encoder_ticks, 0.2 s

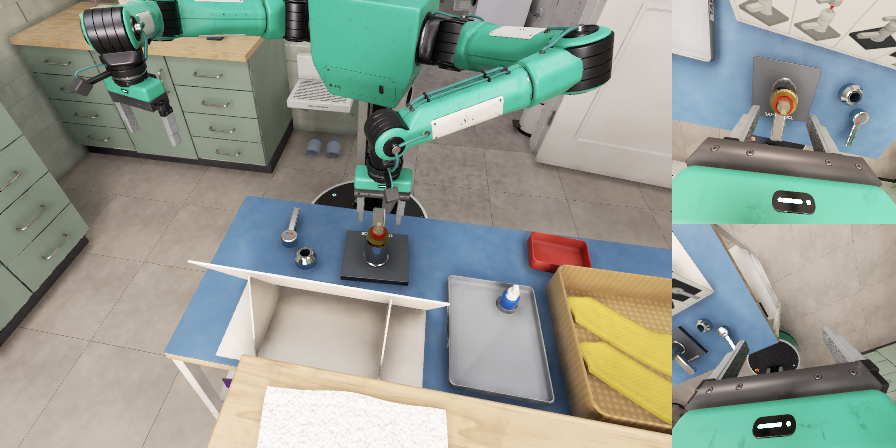R joints 102 33 -85 72 -84 105 -140, 699 -240 301, 0 0 -100, 0 -100 0, 110. L joints 115 44 -119 101 105 -76 70, 595 251 162, 0 1 -100, 32 -95 -1, 70. Torso joints 561. Camera 1162 432 759, -61 -31 -72, -44 90 -1
3213,2428,1084,2866,1094,3238,453,110,3353,2549,693,3198,3242,1182,2840,70,561

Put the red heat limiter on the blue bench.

3213,2427,1084,2865,1094,3238,453,110,3341,2549,690,3198,3233,1192,2841,54,561
